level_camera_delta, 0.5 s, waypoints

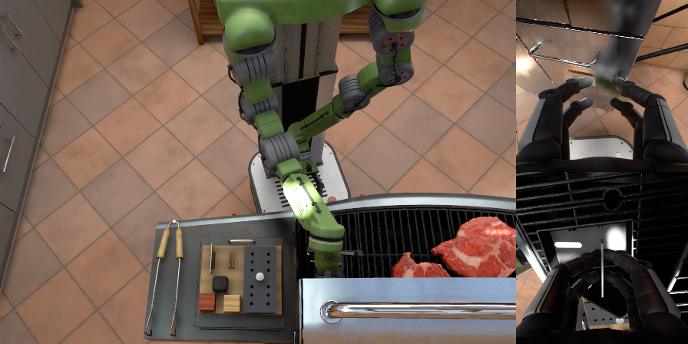R 146 1305 323, 12 99 -1, -11 0 -99, 0, tips 18 -5 146, 18 7 146, -18 6 146, -18 -6 146. L 132 1650 667, 17 50 -85, -98 0 -19, 28, tips 18 22 147, 18 -22 147, -18 -22 147, -18 22 147. Base. Camera 2318, -4 90 43, 100 4 0

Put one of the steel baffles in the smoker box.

R516525496500491505500t500525484i500463474m500462472r500537473 L500500500500500500501t500500500i500500500m500500500r500500500 B500500500
